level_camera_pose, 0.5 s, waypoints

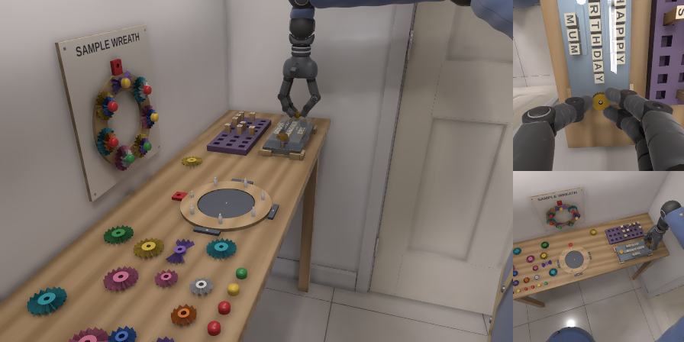R 138 406 1259, 0 100 0, -91 0 42, 15, tips 0 -19 176, 15 18 178, -15 18 178. Base. Camera 478, 0 45 89, 100 0 0
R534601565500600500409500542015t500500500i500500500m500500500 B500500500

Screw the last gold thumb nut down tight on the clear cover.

R534601565501600500474500597000t500508497i500493498m500493498
